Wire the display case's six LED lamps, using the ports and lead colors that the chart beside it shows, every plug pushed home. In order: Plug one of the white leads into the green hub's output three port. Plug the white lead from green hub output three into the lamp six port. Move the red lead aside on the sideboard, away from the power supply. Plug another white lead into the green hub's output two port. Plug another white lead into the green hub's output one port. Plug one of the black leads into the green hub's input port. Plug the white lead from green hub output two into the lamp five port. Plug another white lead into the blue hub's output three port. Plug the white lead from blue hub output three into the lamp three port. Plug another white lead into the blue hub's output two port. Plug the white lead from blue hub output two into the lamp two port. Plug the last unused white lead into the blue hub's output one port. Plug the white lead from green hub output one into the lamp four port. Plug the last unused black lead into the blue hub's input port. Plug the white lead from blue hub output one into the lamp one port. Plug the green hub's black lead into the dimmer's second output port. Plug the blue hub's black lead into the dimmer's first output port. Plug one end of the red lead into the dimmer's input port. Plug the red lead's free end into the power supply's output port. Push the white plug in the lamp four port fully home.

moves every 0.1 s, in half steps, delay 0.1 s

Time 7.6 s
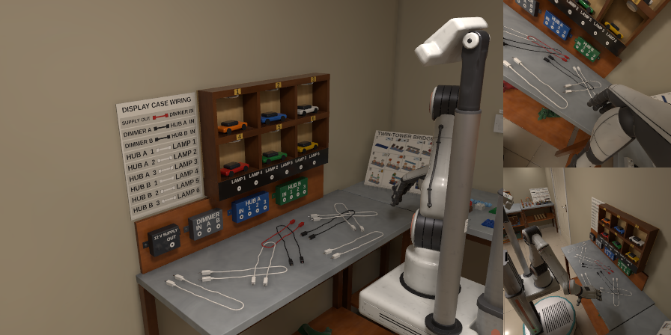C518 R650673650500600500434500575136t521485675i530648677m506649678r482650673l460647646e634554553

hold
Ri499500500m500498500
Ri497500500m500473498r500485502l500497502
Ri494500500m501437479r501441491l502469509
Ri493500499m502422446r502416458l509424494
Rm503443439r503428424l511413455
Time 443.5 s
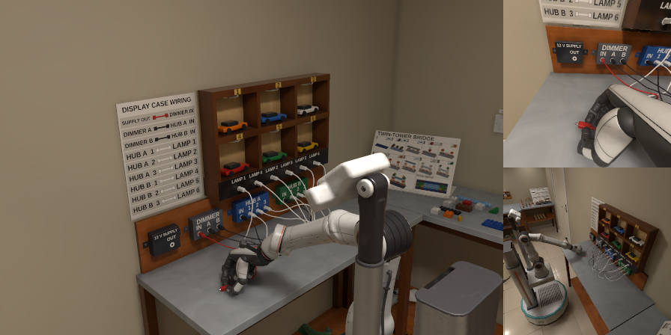C518 R470705565454587481461500592000t525550654i526581657m509562605r486557593l470556584e568610470

Rr500500496
Rt500506498i501495498m500500495r500500496l501501496
R502500500t500504499m500500495r500500496l501501496
Rr500500496
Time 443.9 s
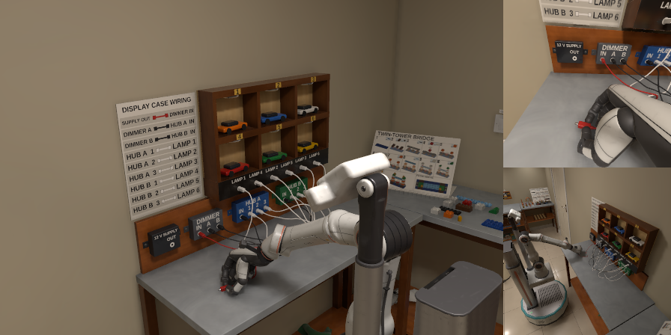C518 R470705565454586481461500592000t525551654i526581656m509561598r486557588l470557579e568610469

R500502500m500500496r500501496l500501497
Rt500506498m500500496r500501496l500501497
Rt501507498i501493497m500500496r500501496l500501497
Rt501508497i501492496m500501496r499501496l500501497
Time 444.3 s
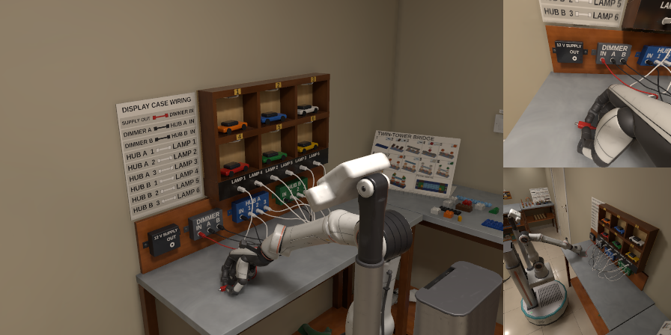C518 R470705565454586481461500592000t525551654i526581656m509561593r486558583l470558575e568610470

Rt500509496i501491495
Rt501510496i502490495m500502498r499502498l500501498
R500490500t502515493i503486492l500501499
R500464500t502516493i503484492m500501499r500502499
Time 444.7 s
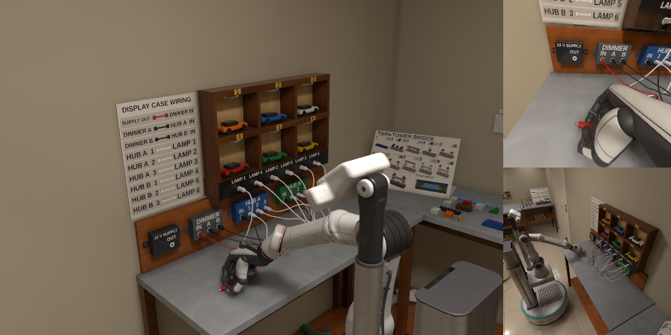C518 R470704565454586481461500592000t525552654i526580656m509563590r486559580l469559572e568610469

R498448500498502499500t501513494i502487493m500501499r500502499
R493452504491508496500
R484462510486512493500t502515493i503485492
R480468511484516492500t502516492i503484491
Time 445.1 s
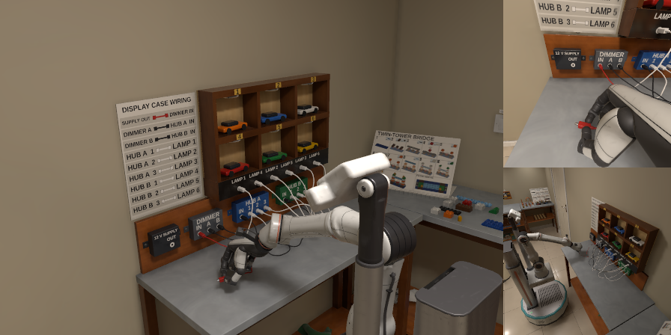C518 R468694566454586478467506594000t525552654i526580657m509564589r486561579l469560572e569610469

R480474511484520492500
R478480512485524491500
R476484512487526489500
R476486512489528488500
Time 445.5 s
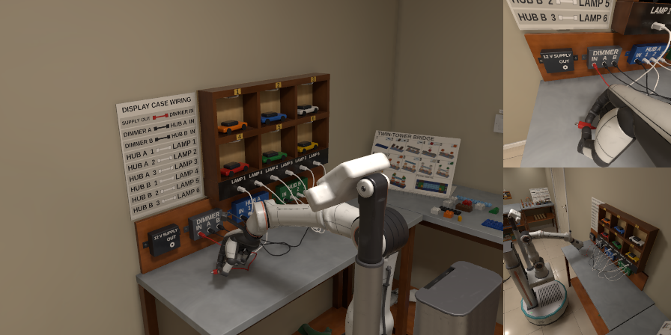C518 R463690568456587476485519597000t525552654i526580657m509564589r486561579l469560572e566610474

R474486513491532490500
R474486513493534489500
R472488511497536488500
R468490512501540489500
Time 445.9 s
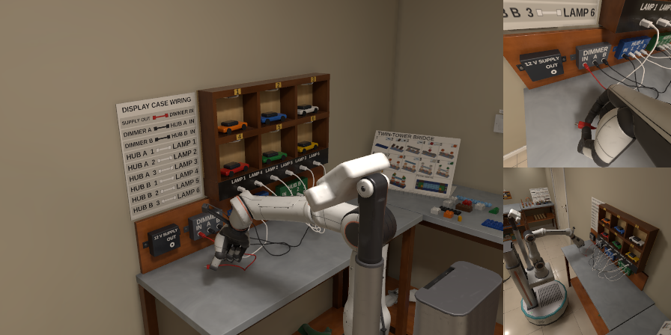C518 R458687572458589483512524596000t525552654i526580657m509564589r486561579l469560572e561609480

R466492513504544491500
R464492513508546492500
R459492516515550492500
R450492521521554493500
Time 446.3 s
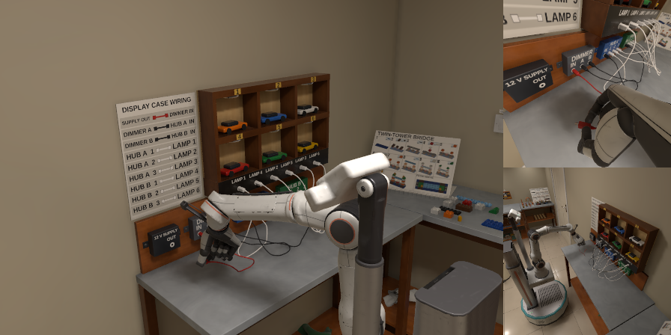C518 R450685576461592504547517587000t525552654i526580657m509564589r486561579l469560572e550610487

R441496529526554496500
R433500539527550500500
R432502548525544500500
R437504553516528500500
